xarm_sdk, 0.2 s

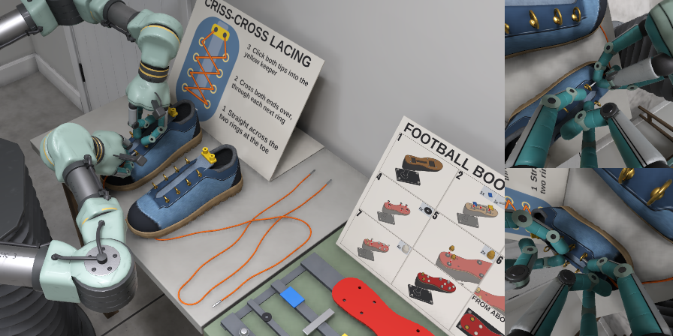R 450 63 85, 43 57 -70, -72 -25 -65, 8, tips 0 24 113, 6 3 144, -5 3 144. L 481 84 116, -31 -11 -94, -77 -55 32, 21, tips 0 -28 101, 12 -6 147, -12 -7 146. Base. Camera 460 -954 1000, 18 69 -70, 97 -26 0
right.set_servo_cartesian([449.9, 63.5, 84.7, -137.0, 17.6, -55.2])
right.set_gripper_position(48)
right.move_thumb(0.0, 24.1, 113.4)
right.move_index(5.8, 2.7, 144.1)
right.move_middle(-4.8, 2.6, 143.9)
left.set_servo_cartesian([481.3, 83.9, 115.8, 161.1, 5.0, -56.1])
left.set_gripper_position(124)
left.move_thumb(0.0, -27.7, 101.0)
left.move_index(11.6, -6.5, 146.6)
left.move_middle(-12.1, -7.1, 146.5)
base.move(0.0, 0.0, 0.0)

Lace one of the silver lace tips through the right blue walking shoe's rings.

right.set_servo_cartesian([450.8, 65.2, 85.5, -132.8, 17.3, -54.0])
right.set_gripper_position(53)
right.move_thumb(0.0, 23.6, 112.1)
right.move_index(-6.8, 0.7, 136.2)
right.move_middle(8.2, 0.6, 136.0)
left.set_servo_cartesian([481.3, 83.7, 115.5, 161.2, 5.0, -56.2])
left.set_gripper_position(126)
left.move_thumb(0.0, -28.7, 102.7)
left.move_index(11.9, -6.3, 146.7)
left.move_middle(-12.5, -7.4, 146.0)
base.move(0.0, -0.1, 0.0)
